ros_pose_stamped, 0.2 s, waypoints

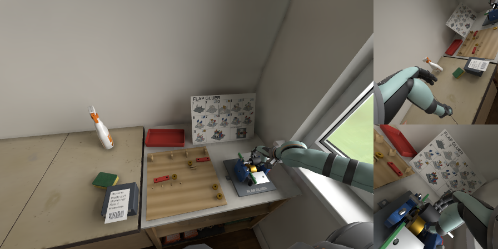R 354 -501 844, 1 0 -100, 98 -19 1, 28, tips 12 18 104, 18 59 105, 4 60 105. L 357 379 1119, 0 0 -100, -87 50 0, 64, tips 13 -1 104, 17 -78 106, 3 -77 105. Base. Head -22 36. Camera 126 -33 1398, 69 -30 -66, -37 -93 4
right_pose: {position: {x: 0.3536, y: -0.5014, z: 0.8437}, orientation: {x: 0.771, y: 0.637, z: 0.003, w: 0.001}}
right_gripper: {position: 0.0285}
right_thumb: {thumb_x: 0.0124, thumb_y: 0.0185, thumb_z: 0.1044}
right_index: {index_x: 0.0183, index_y: 0.0590, index_z: 0.1052}
right_middle: {middle_x: 0.0037, middle_y: 0.0600, middle_z: 0.1050}
left_pose: {position: {x: 0.3575, y: 0.3788, z: 1.1194}, orientation: {x: -0.501, y: 0.865, z: 0.001, w: 0.001}}
left_gripper: {position: 0.0639}
left_thumb: {thumb_x: 0.0128, thumb_y: -0.0013, thumb_z: 0.1045}
left_index: {index_x: 0.0174, index_y: -0.0781, index_z: 0.1056}
left_middle: {middle_x: 0.0030, middle_y: -0.0774, middle_z: 0.1049}
base: {forward: 0.0000, left: 0.0000, turn_left: 0.000}
head: {pan: -0.383, tilt: 0.627}

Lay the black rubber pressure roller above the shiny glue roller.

right_pose: {position: {x: 0.3532, y: -0.5023, z: 0.8339}, orientation: {x: 0.770, y: 0.638, z: -0.001, w: 0.002}}
right_gripper: {position: 0.0138}
right_thumb: {thumb_x: 0.0147, thumb_y: 0.0426, thumb_z: 0.0966}
right_index: {index_x: 0.0174, index_y: 0.0425, index_z: 0.1002}
right_middle: {middle_x: 0.0038, middle_y: 0.0524, middle_z: 0.1028}
left_pose: {position: {x: 0.3581, y: 0.3795, z: 1.1192}, orientation: {x: -0.501, y: 0.865, z: 0.000, w: 0.003}}
left_gripper: {position: 0.0633}
left_thumb: {thumb_x: 0.0129, thumb_y: -0.0012, thumb_z: 0.1045}
left_middle: {middle_x: 0.0030, middle_y: -0.0774, middle_z: 0.1048}
base: {forward: -0.0003, left: 0.0000, turn_left: 0.000}
head: {pan: -0.381, tilt: 0.628}
